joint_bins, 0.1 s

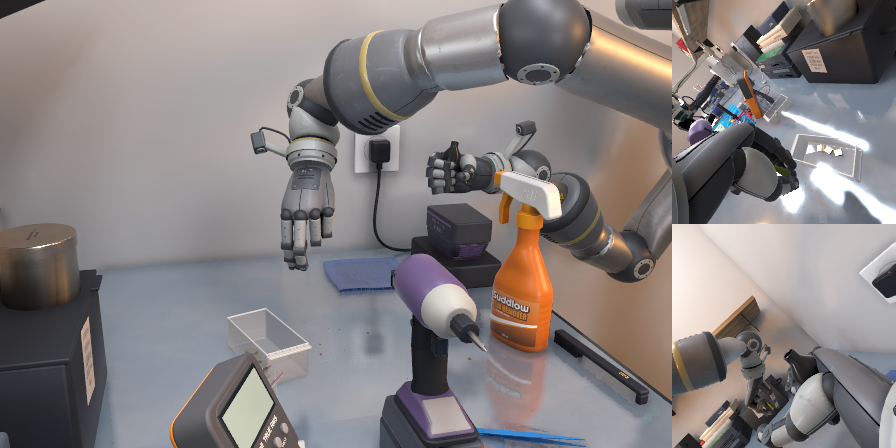R joints 57 -10 -47 109 -164 37 -95, 581 273 203, -9 100 3, 99 8 8, 15, tips 13 4 104, 17 32 58, 5 30 57, -7 27 54, -18 27 52. L joints -21 130 33 78 92 -93 131, 670 497 124, -1 -3 -100, 43 -90 2, 7, tips 12 -30 105, 20 -47 105, 5 -51 105, -9 -36 47, -18 -35 43. Torso joints 118. Camera 229 1131 413, 50 -81 -30, -85 -52 0

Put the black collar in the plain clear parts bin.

128 128 128 128 128 128 128 53 128 128 128 128 128 128 128 128 128 128 128 128 128 128 128 114 130 136 107 131 127 124 0 128 128 128 128 128 128 128 128 128 128 128 128 128 128 128 128
